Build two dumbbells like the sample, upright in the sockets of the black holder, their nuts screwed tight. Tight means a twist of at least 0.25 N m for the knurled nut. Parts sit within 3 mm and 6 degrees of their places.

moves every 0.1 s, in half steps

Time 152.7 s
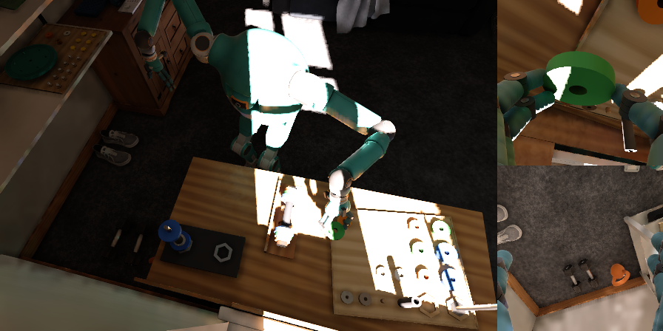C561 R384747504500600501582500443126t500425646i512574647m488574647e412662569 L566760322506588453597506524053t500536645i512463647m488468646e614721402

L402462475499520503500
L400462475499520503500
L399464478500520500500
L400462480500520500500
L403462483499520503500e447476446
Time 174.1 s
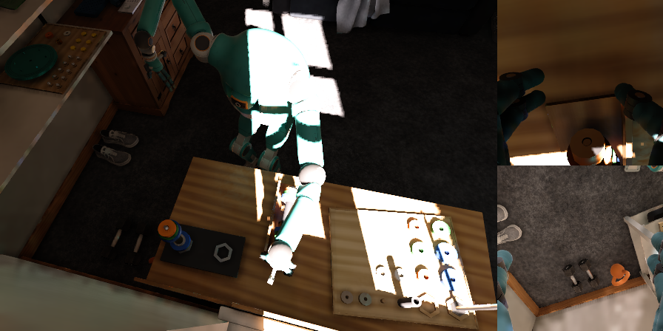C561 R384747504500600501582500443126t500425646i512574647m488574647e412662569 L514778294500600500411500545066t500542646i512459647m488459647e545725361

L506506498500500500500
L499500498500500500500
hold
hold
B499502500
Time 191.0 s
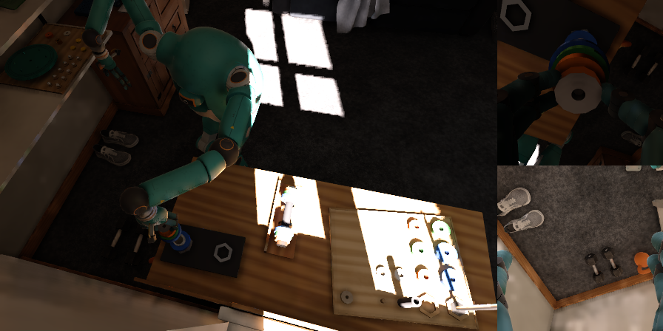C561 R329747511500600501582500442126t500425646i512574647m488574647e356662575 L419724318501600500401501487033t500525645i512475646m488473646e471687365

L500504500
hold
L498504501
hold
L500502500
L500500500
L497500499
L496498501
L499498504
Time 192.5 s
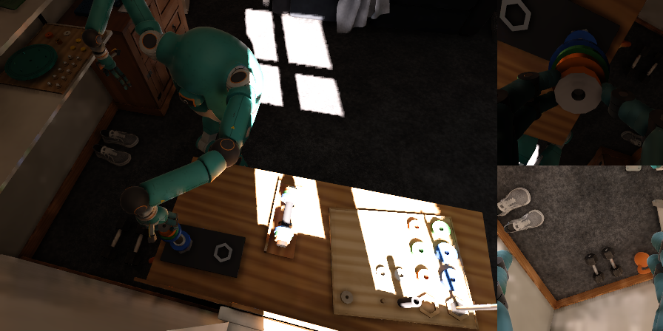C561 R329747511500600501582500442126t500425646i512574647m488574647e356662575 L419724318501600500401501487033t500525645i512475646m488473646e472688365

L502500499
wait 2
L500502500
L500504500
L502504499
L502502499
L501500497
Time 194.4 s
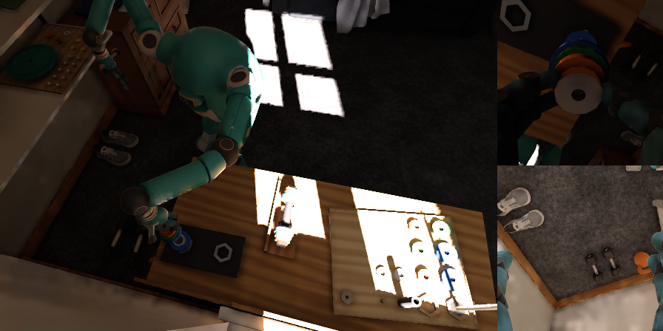C561 R329747511500600500582500442126t500425646i512574647m488574647e356662575 L419724318501600500401500487033t500525645i512475646m488473646e471688365

L496504499
L496502499
L497500499
L496498501
L497500503
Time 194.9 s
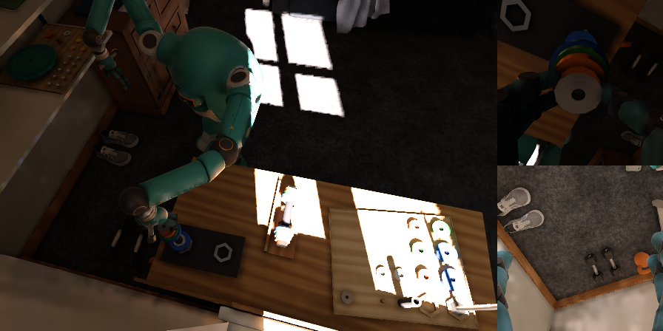C561 R329747511500600501582500442126t500425646i512574647m488574647e356662575 L419724318501600500401501487033t500525645i512475646m488473646e471688366

L499502503
L498504501
L498504501
hold
L497502503i500517494
hold
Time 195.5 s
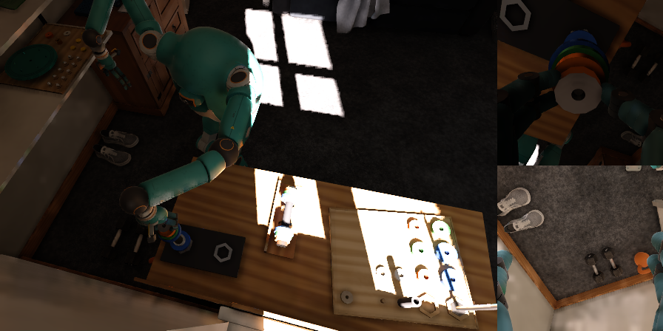C561 R329747511500600501582500442126t500425646i512574647m488574647e356662575 L419724318501600500401501487033t500525645i512475646m488473646e471688365

L501502502
hold
L500504500
hold
L499504503
L499502504
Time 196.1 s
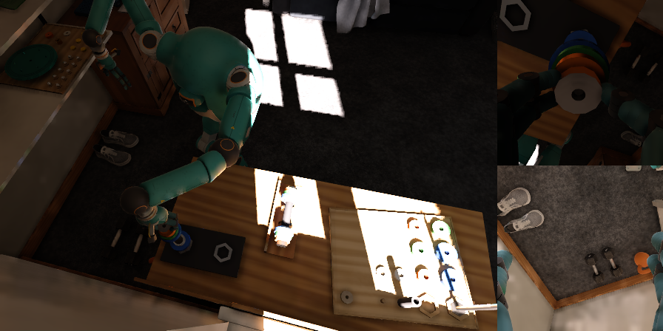C561 R329747511500600501582500442126t500425646i512574647m488574647e356662575 L419724318501600500401501487033t500525645i512475646m488473646e472688365

L503502501
L502502499
hold
L500502500
L500504500
L501502502
L503500501
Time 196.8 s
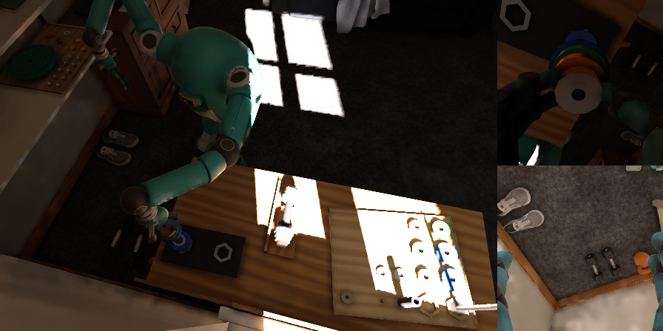C561 R329747511500600501582500442126t500425646i512574647m488574647e356662575 L419724318501600500401501488033t500525645i512475646m488474646e472688365

hold
L502502499
hold
L502504499
hold
L504502501
L504500499
L501502497
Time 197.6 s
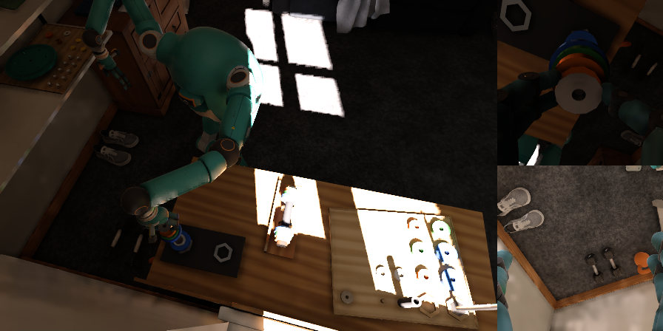C561 R329747511500600501582500442126t500425646i512574647m488574647e356662575 L419724318500600500401500488033t500525645i512475646m488474646e472688365

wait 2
L501504497
hold
L504502499
L505500496
hold
L502498495
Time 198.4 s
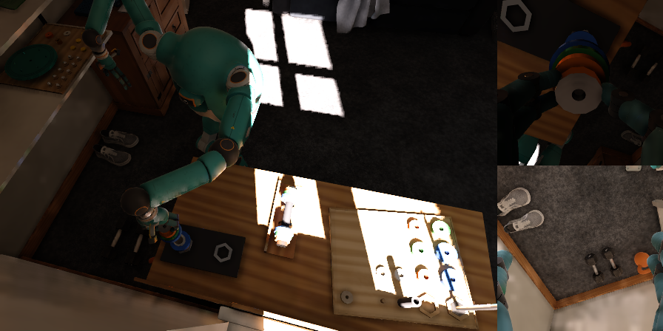C561 R329747511501600501582500442126t500425646i512574647m488574647e356662575 L419724317500600500401500488033t500525645i512475646m488474646e472688365

L499498498
L500500500
L500502500
L501504497
hold
L501506497
L501504497
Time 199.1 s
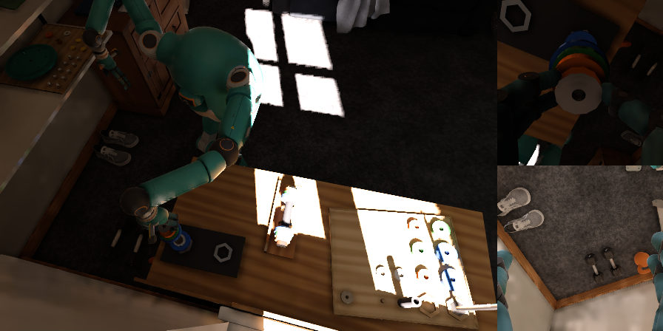C561 R329747511500600500582500442126t500425646i512574647m488574647e356662575 L419724318500600500401500488033t500525645i512475646m488474646e471688365

L501502496
L499502496
hold
L500502500
L500504500
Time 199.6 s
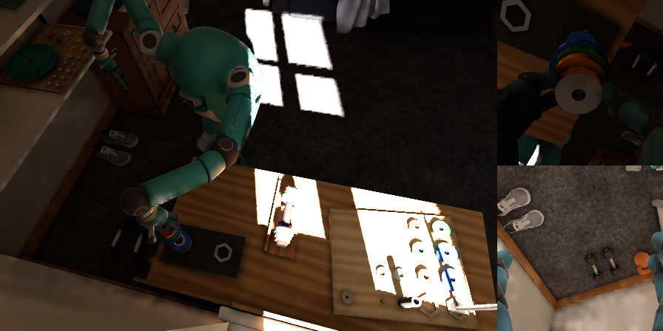C561 R329747511500600501582500442126t500425646i512574647m488574647e356662575 L419724317501600500401501488033t500525645i512475646m488474646e471688365

L499504498
L499502496
L497500497
L497502499
L498502501
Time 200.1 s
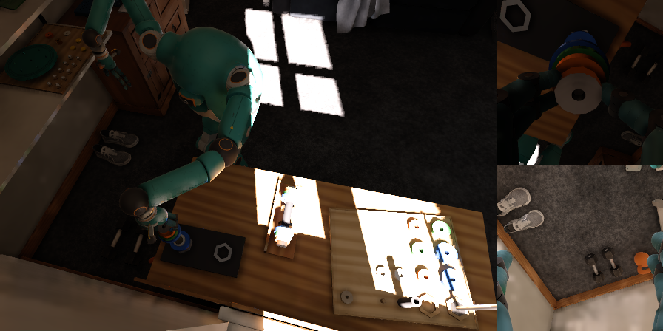C561 R329747511500600501582500442126t500425646i512574647m488574647e356662575 L419724317501600500401501487033t500525645i512475646m488474646e471688366

L500504500
hold
L497504499
L495502498
L496502499
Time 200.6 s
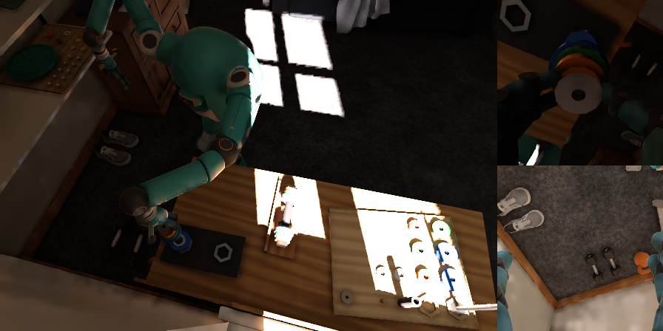C561 R329747511500600501582500442126t500425646i512574647m488574647e356662575 L419724317501600500401501487033t500525645i512475646m488474646e471688366

L498502501
hold
L498504501
hold
hold
L494502500
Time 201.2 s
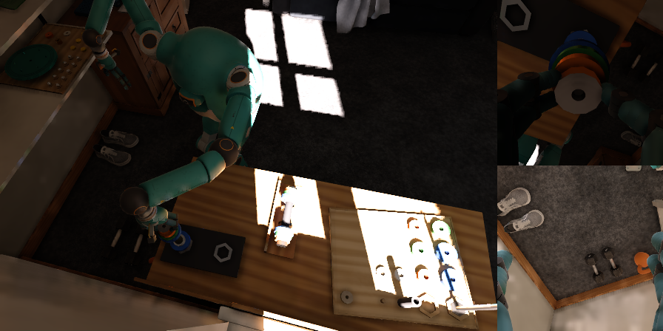C561 R329747511500600501582500442126t500425646i512574647m488574647e356662575 L419724318501600500401501487033t500525645i512475646m488473646e471688365

L496502501
hold
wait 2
L498502501
L496500501
L495498504
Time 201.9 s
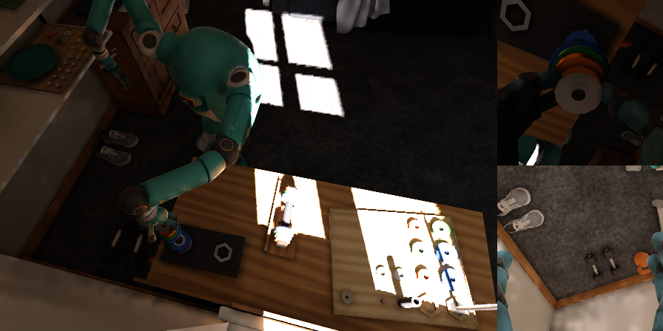C561 R329747511500600501582500442126t500425646i512574647m488574647e356662575 L419724318501600500401501487033t500525645i512475646m488473646e471688365

L497500503
hold
L500502500
L498504501
L498504501
L496502501
L497500503
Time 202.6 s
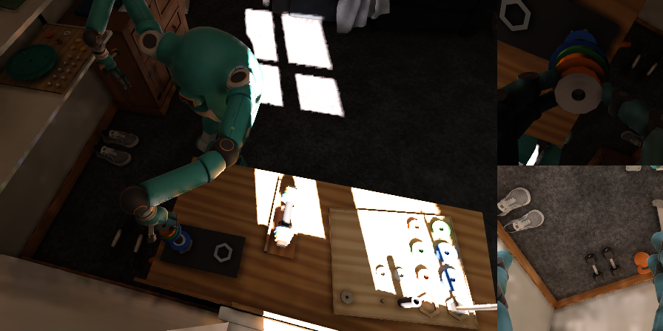C561 R329747511500600501582500442126t500425646i512574647m488574647e356662575 L419724318501600500401501487033t500525645i512475646m488474646e471688365

L499500503
L501502502
hold
L500504500
hold
L499504503
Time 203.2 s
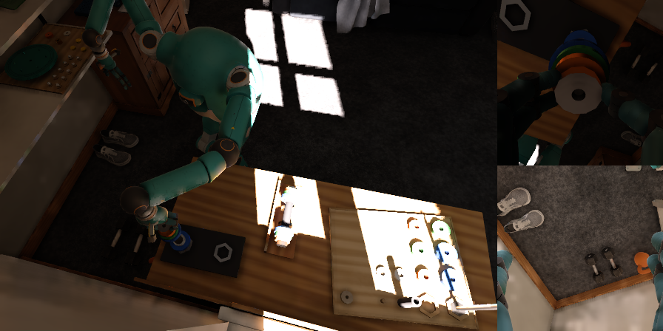C561 R329747511500600501582500442126t500425646i512574647m488574647e356662575 L419724318501600500401501487033t500525645i512475646m488474646e472688365

L499500504
L500502500
hold
L500502500
hold
hold
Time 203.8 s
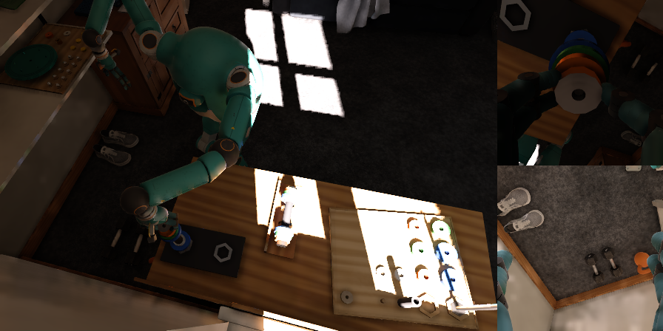C561 R329747511500600501582500442126t500425646i512574647m488574647e356662575 L419724318501600500401501488033t500525645i512475646m488474646e472688365

L501500504
L501498502
L500500500
L500502500
hold
L500504500
L501504502
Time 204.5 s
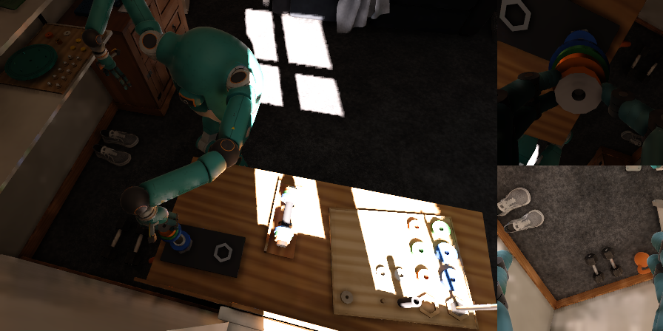C561 R329747511500600501582500442126t500425646i512574647m488574647e356662575 L419724318500600500401500487033t500525645i512475646m488474646e472688365

L503500503
L503500501
L501502497
hold
L501504502
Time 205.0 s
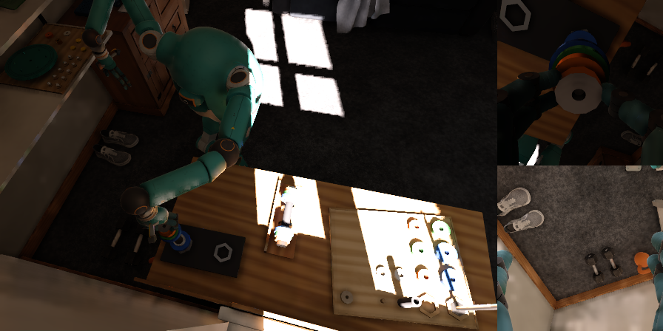C561 R329747511500600501582500442126t500425646i512574647m488574647e356662575 L419724318500600500401500488033t500525645i512475646m488474646e472688365

hold
L502504499
L504502501
L503500501
L502502499
hold
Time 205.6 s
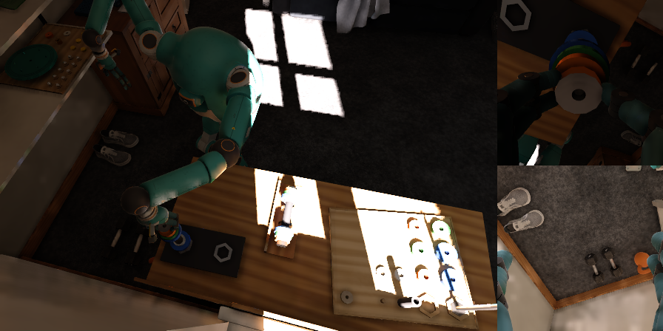C561 R329747511500600501582500442126t500425646i512574647m488574647e356662575 L419724318500600500401500488033t500525645i512475646m488474646e472688365

hold
L502504499
L504502499
L504500501
L502500499
hold
L502502499
L502504499
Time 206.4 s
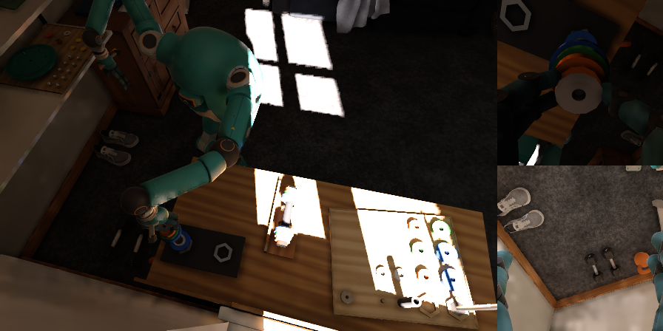C561 R329747511500600501582500442126t500425646i512574647m488574647e356662575 L419724318500600500401500488033t500525645i512475646m488474646e472688365

hold
L504500499
hold
L501502497
hold
L501504497
hold
L504504499
L503502497
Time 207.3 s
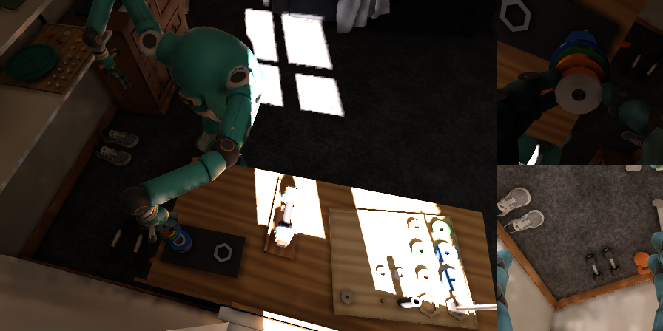C561 R329747511500600501582500442126t500425646i512574647m488574647e356662575 L419724318500600500401500488033t500525645i512475646m488474646e472688365

L501502496
hold
hold
L500500500500500500500
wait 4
L500500500
hold
hold
hold
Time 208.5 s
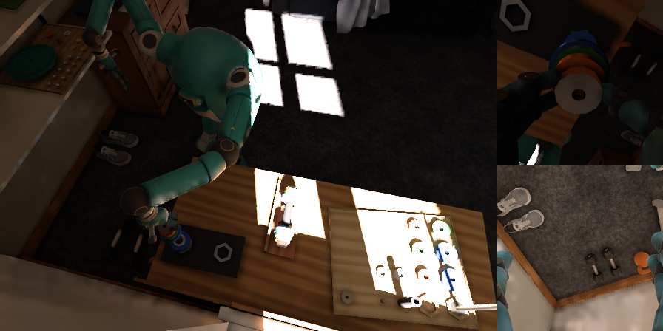C561 R329747511500600501582500442126t500425646i512574647m488574647e356662575 L419724318500600500401500488033t500525645i512475646m488474646e471688365

L501500497499516498500t500482494i500515495m500516495
L501502497499536498500t500485496i500513496m500514496
L501502497500566500500t500487497i500511497m500512497
L501502497502592499500t500489497i500510497m500511497
L501502497502606499500t500489497i500509497m500510497
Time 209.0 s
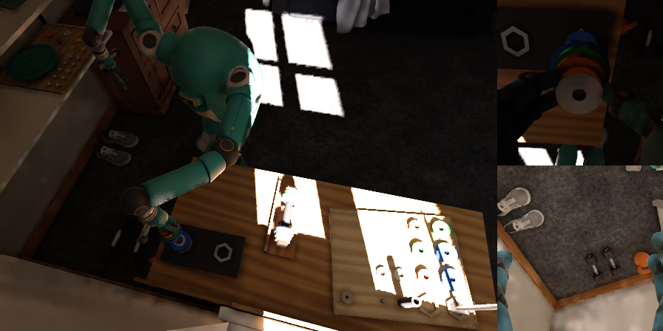C561 R329747511500600501582500442126t500425646i512574647m488574647e356662575 L419724318501600500406501533034t500526646i512476646m488474646e471688365

L501502497500610500500t500490498i500507498m500509498
L501502497500610500500t500491498m500508498e506496500
L502502499502610499500
L501502497502608499500i500506498m500507498
L501504497500610500500
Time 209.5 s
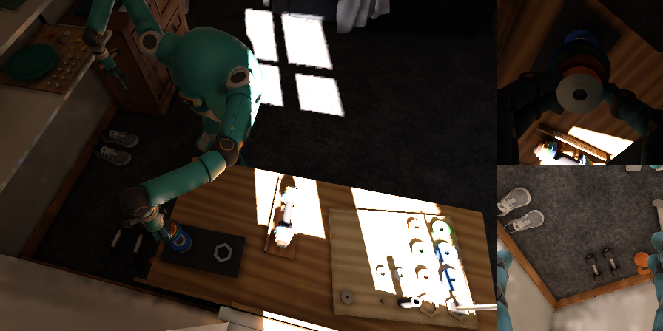C561 R329747511500600501582500442126t500425646i512574647m488574647e357662575 L419724318500600500480500598034t500527646i512476646m488474646e471688365

L501504497500610500500t500491498
L501502497500608500500e503498501
L501502497500608500500
L501504497500610500500
L501504497503610501500
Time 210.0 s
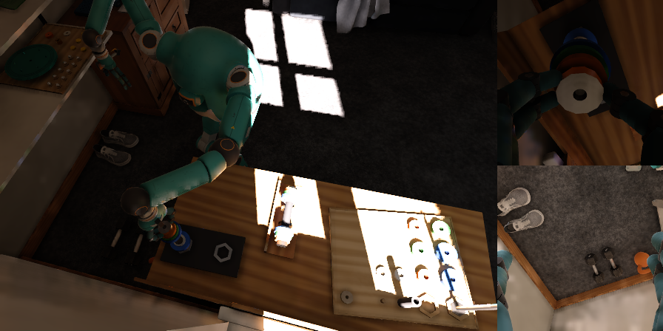C561 R329747511500600501582500442126t500425646i512574647m488574647e356662575 L419724318500600500574500568035t500527646i512476645m488474646e472688365

L499502498503608501500e501494502
L499502498500608500500
L501502497500610500500t500490498i500506499
L499504498501610502500
L499504498503610501500
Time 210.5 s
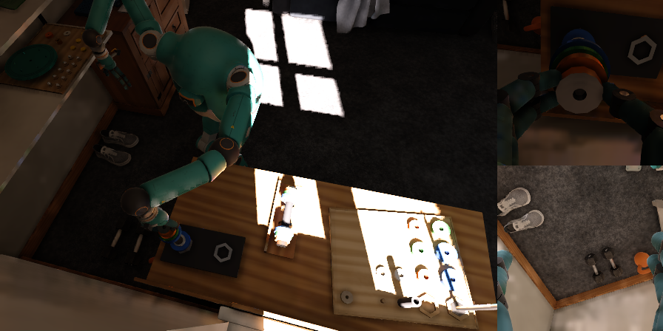C561 R329747511500600501582500442126t500425646i512574647m488574647e356662575 L420724318500600500596500472034t500526646i512475646m488474646e472687365

L499504498502608499500
L497504499501608502500t500492498i500506499m500507499e502496499
L499504498501610502500t500493498m500506499
L499502498502610499500t500494498i500505499
L497504499502610499500m500506499
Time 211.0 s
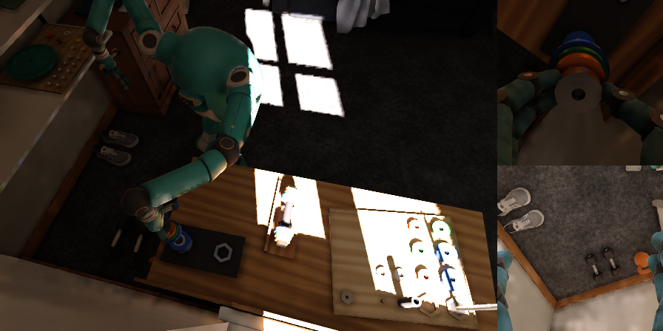C561 R329747511500600501582500442126t500425646i512574647m488574647e356662575 L420724318501600500536500407035t500526646i512474646m488473646e472687366

L497504499501608502500t500495499
L500502500501608502500t500493498i500506498m500507498
L500502500502602499500t500492498i500507498m500509498e498496501
L497502499502564499500
L497502499500522500500t500491498i500507498
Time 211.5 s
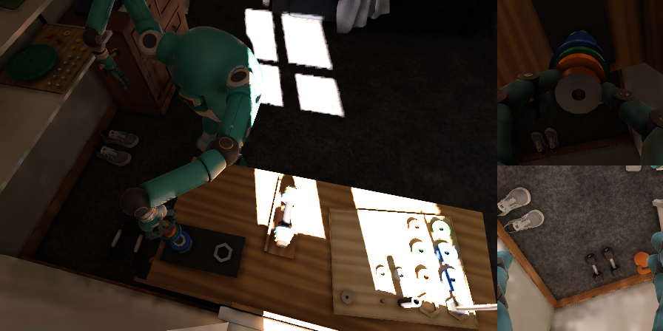C561 R329747511500600501582500442126t500425646i512574647m488574647e356662575 L419724318501600501442501419035t500526646i512475646m488473646e471686366

L500502500
hold
hold
L500504500500498500500t500493499i500505499m500507499
L500502500500492500500t500498500i500502500m500502500
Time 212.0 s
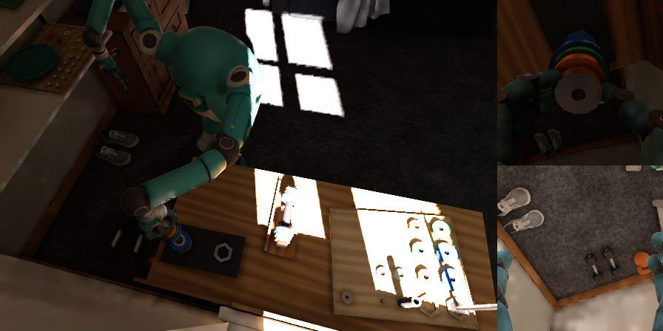C561 R329747511500600501582500442126t500425646i512574647m488574647e356662575 L419724318501600500441501419034t500526646i512475646m488473646e472687366

L500502500500482500500t500501500i500499500m500499500
L499504498500468500500t500502500i500498500m500498500
L499504498500442500500t500503500i500497500m500497500
L498502501500416500500t500503500i500497500m500497500
L498500501500404500500i500497500e500496500
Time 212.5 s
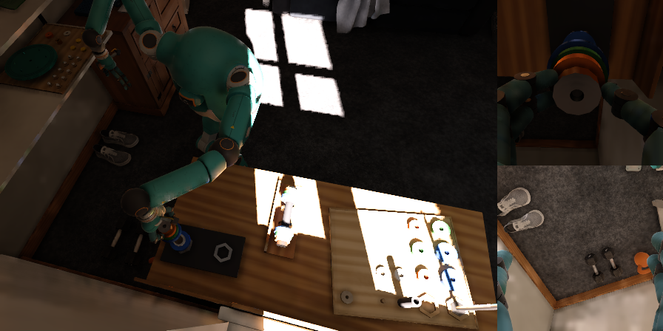C561 R329747511500600501582500442126t500425646i512574647m488574647e356662575 L419724317501600500472500404041t500529646i512472646m488470647e472687365

L500498500499404498500t500503500i500499500m500501500
L502498499497404499500i500499500m500501500
L500498500498404501500
L500500500500402500500
L500500500500402500500
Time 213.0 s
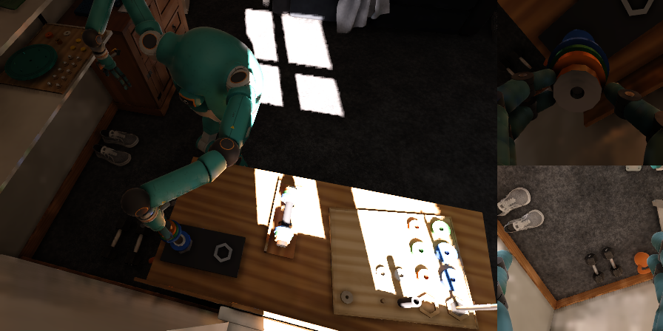C561 R329747511500600501582500442126t500425646i512574647m488574647e356662575 L419724317500600500567500426045t500532646i512470646m488469647e472687365

L500502500497404499500e504496501
L500502500497404499500
L500498500498404501500
L500500500500402500500
L500500500500402500500
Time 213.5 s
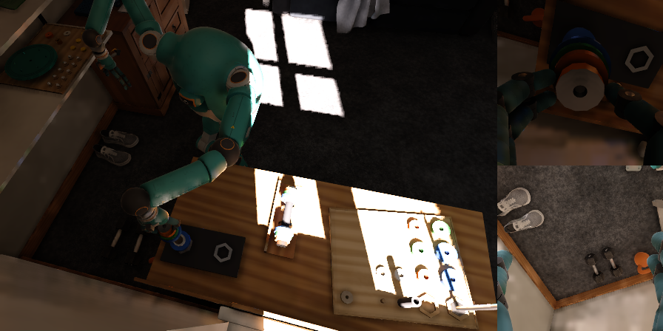C561 R329747511500600501582500442126t500425646i512574647m488574647e356662575 L419724317501600500600499508045t500532646i512470646m488469647e472687365

L500500500498410501500
L501500502498444501500
L500502500500480500500
L500500500
hold
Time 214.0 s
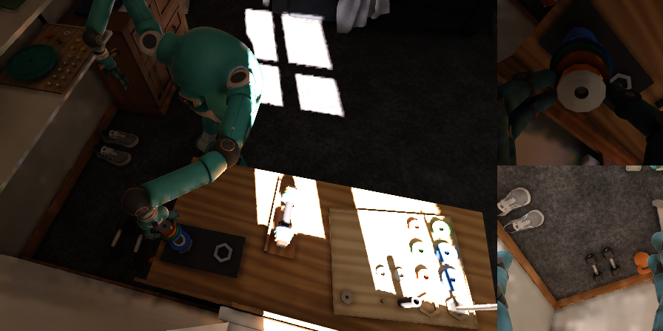C561 R329747511500600501582500442126t500425646i512574647m488574647e356662575 L419724318500600500587500549045t500532646i512470646m488469647e472688365

L500500500500498500500
L500500500500482500500
L500500500500460500500
L500500500500430500500e503494501
L500500500499406498500
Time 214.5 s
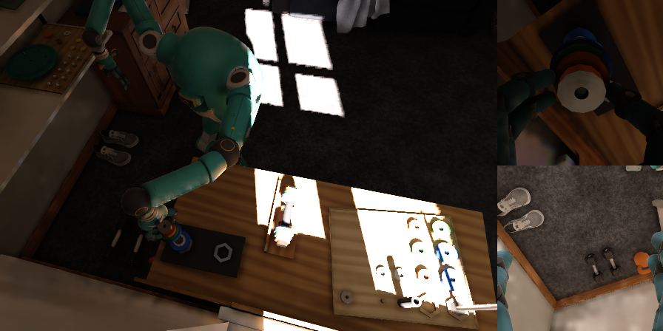C561 R329747511500600501582500442126t500425646i512574647m488574647e356662575 L419724318500600500568500573045t500532646i512470646m488469647e472688365

L500500500499396498500
L500502500498396501500
L500500500498396501500
L500500500500394500500
L500500500500394500500e500496500
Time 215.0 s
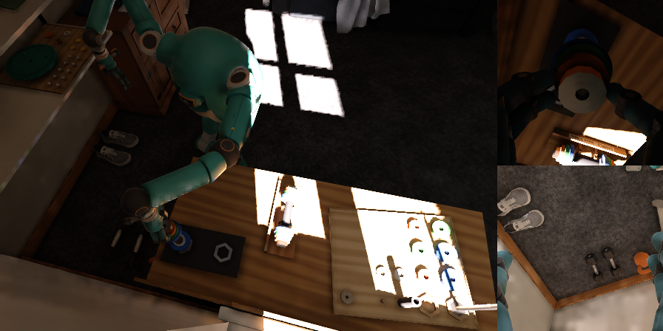C561 R329747511500600501582500442126t500425646i512574647m488574647e356662575 L419724318500600501477500597045t500532646i512470646m488469647e472689365

L500500500499394498500
L500498500497394499500
L500500500498394501500t500500499
L501500497500394500500
L500500500500394500500
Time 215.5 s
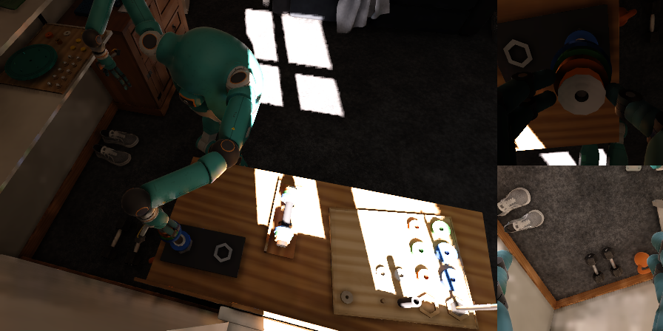C561 R329747511500600501582500442126t500425646i512574647m488574647e356662575 L420724317500600501406500533045t500532645i512470646m488469647e472689365

L498500501499396498500e499498503
L500500500499402498500
L500500500500438500500
L500504500500478500500
hold
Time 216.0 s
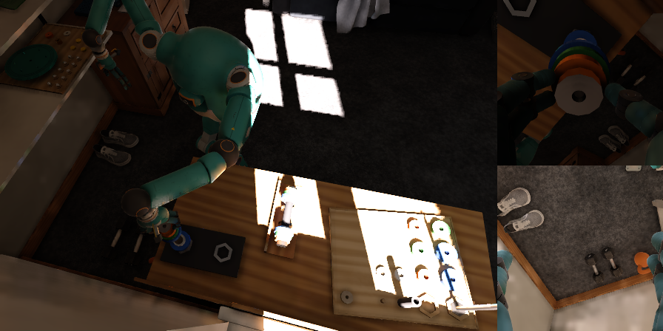C561 R329747511501600501582500442126t500425646i512574647m488574647e356662575 L419724318500600501406500467045t500532645i512470646m488469647e471689365

hold
L501500504500504500500t500497500i500504500m500504500
L502500506500508500500t500496500m500505500
L503500501500518500500t500496500i500504500m500505500
L500500500500532500500t500499500i500499500m500500501
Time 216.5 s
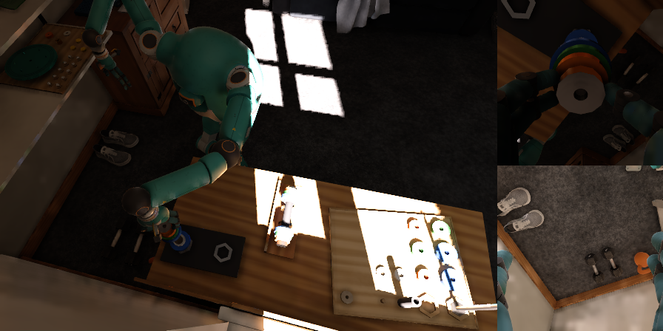C561 R329747511500600501582500442126t500425646i512574647m488574647e356662575 L420724318500600501404500471039t500530645i512473646m488473647e472689365

L500500500500562500500t500494499i500504499m500504499
L500500500500590500500t500487497i500510498m500510497
L500500500501602502500t500481494i500514496m500515495
L501500502501604502500t500480493i500513496m500515495e504496499
L503498501500604500500t500482494i500511497m500513496
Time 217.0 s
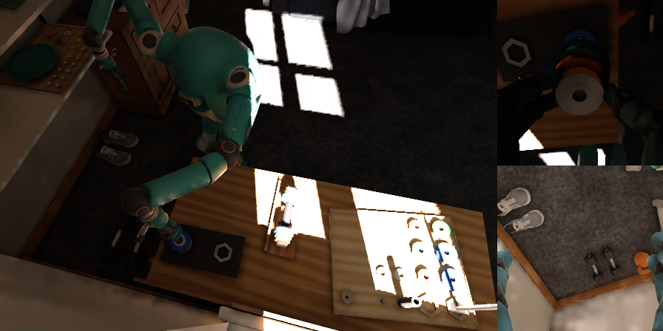C561 R329747511500600501582500442126t500425646i512574647m488574647e356662575 L419725318500600500414500550033t500526645i512477645m488475646e473689365

L503498501500606500500t500484495i500510498m500512497
L500498500501606502500t500485495i500509498
L502498499501604502500m500511497e502496499
L502500499500604500500t500486496i500508498
L502500499500604500500t500487496m500510497
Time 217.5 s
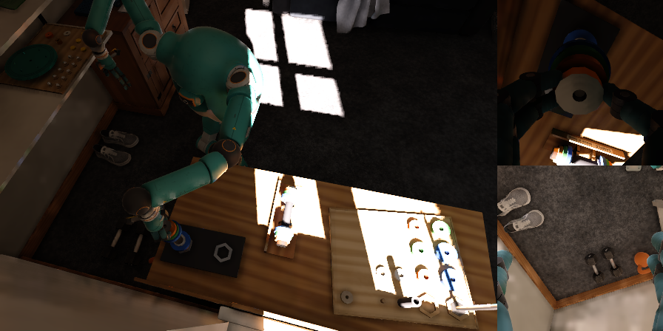C561 R329747511500600501582500442126t500425646i512574647m488574647e356662575 L420725318500600500495500600033t500527645i512476646m488475646e473689365

L500500500503604501500i500507498
L500500500503604501500t500488496e498492501
L502498499500604500500m500509498
L502498499500606500500t500487496
L500500500501606502500
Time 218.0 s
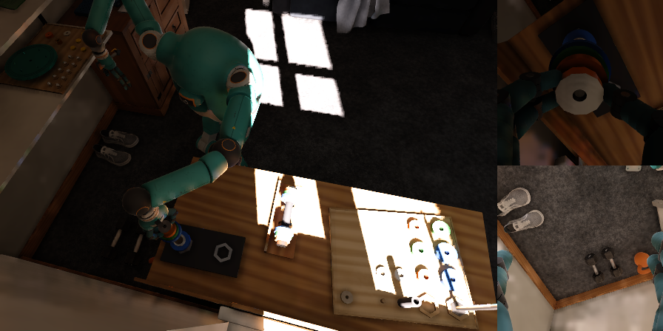C561 R329747511501600501582500442126t500425646i512574647m488574647e356662575 L420725318500600500581500559034t500527645i512476646m488475646e473688365

L500500500501604502500t500484495i500510497m500513497
L502498499500604500500
L500498500500604500500
L500500500502606499500t500486496i500510498m500512497e496492501
L500500500500606500500
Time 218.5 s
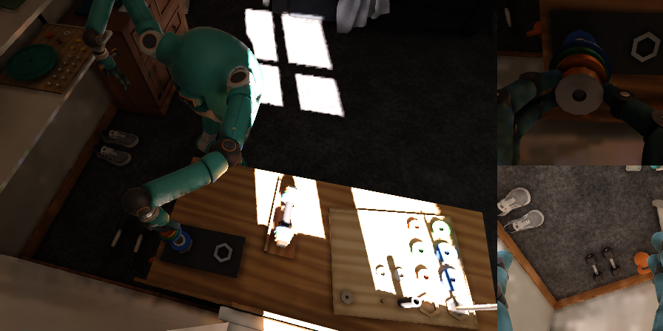C561 R329747511500600501582500442126t500425646i512574647m488574647e356662575 L420725318500600501594501465033t500526645i512476646m488475646e473688365

L500498500500606500500t500487496i500508498m500510497
L500500500500604500500t500488497m500510498
L500500500500604500500t500489497i500507498m500509498
L500500500501606502500i500506498
L500500500500604500500t500490497m500508498e500492500
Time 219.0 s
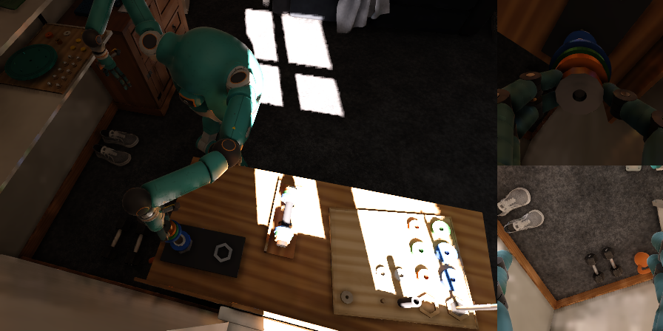C561 R329747511500600501582500442126t500425646i512574647m488574647e356662575 L420725318500600501522501402034t500527645i512476646m488475646e473688365

L500500500500604500500i500506499
L498500501500604500500
L498500501501598502500
L501500502500562500500
hold
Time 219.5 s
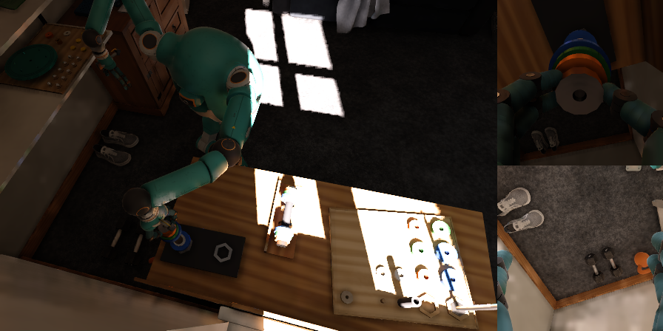C561 R329747511500600501582500442126t500425646i512574647m488574647e356662575 L420725318500600500441500419034t500527645i512476646m488475646e473687365

Lt500491498i500505499m500507499
hold
Lt500493499i500504499m500505499
L500500500500498500500t500497499i500501499m500502499
L500500500500494500500t500500499i500499500m500499500
L500500500500482500500t500502500i500498500m500498500
